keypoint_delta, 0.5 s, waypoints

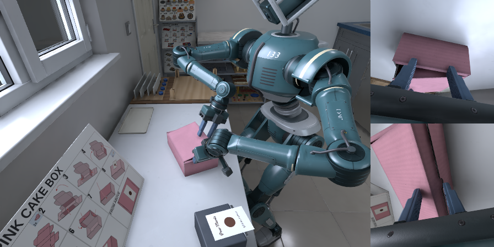R 62 544 755, -40 90 -14, 85 43 30, 41. L 46 562 623, -21 80 55, -94 -1 -34, 57. Base. Camera 641, -2 54 84, 100 4 0

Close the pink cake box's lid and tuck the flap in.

R508530503503502501496498498 L500511502500504496508503498 B500500500
